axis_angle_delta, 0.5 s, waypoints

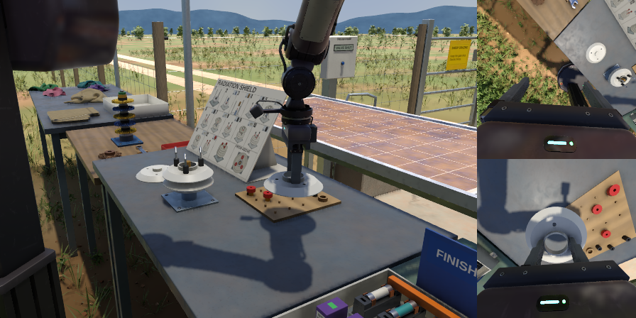R 309 -431 129, 0 0 -100, 93 36 0, 50. L 462 316 443, 0 0 -100, 0 -100 0, 110. Base. Camera -511 -593 440, 89 32 -32, 34 -94 0

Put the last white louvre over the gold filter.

right position: 2.8 18.4 6.0; rotation: 0.00 0.01 -1.00 19.5; gripper: 4.6
left position: 0.0 0.0 0.0; rotation: -0.41 -0.91 0.00 0.1
